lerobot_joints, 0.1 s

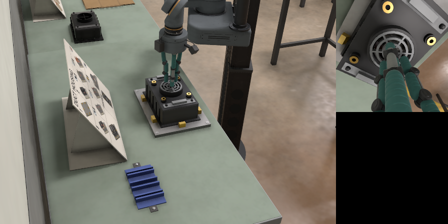R joints -10 -81 42 77 -20 71 61, 208 470 137, 1 1 -100, 20 -98 -1, 25. Torso joints 828. Base. Camera 160 1778 998, 3 -79 -61, -100 -6 2
{"j1.pos": -10.2, "j2.pos": -81.1, "j3.pos": 42.1, "j4.pos": 77.0, "j5.pos": -20.2, "j6.pos": 71.0, "j7.pos": 60.5, "grip.pos": 20, "t1.pos": 828.2, "forward.pos": 0.0, "left.pos": 0.0, "turn_left.pos": 0.0}

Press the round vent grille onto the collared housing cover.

{"j1.pos": -12.5, "j2.pos": -78.7, "j3.pos": 38.8, "j4.pos": 76.0, "j5.pos": -22.1, "j6.pos": 76.6, "j7.pos": 58.4, "grip.pos": 51, "t1.pos": 828.2, "forward.pos": 0.0, "left.pos": 0.1, "turn_left.pos": 0.0}
